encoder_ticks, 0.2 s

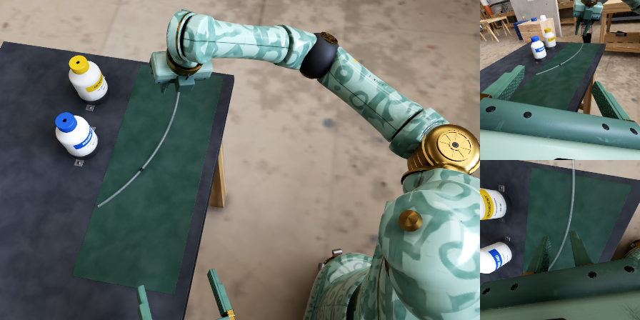R joints 106 32 -56 79 115 -137 -36, 693 -246 950, 34 -6 -94, -78 -58 -24, 32. L joints 55 56 -16 144 -131 59 -16, 511 132 1002, 64 -74 -19, -75 -55 -37, 110. Torso joints 131. Camera 396 171 1689, 13 -38 -92, -94 -34 1
3259,2411,1411,2948,3358,485,1638,32,2679,2688,1861,3690,557,2723,1868,110,131

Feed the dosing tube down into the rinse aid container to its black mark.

3287,2344,1379,2854,3370,499,1718,32,2679,2688,1862,3689,559,2722,1867,110,131
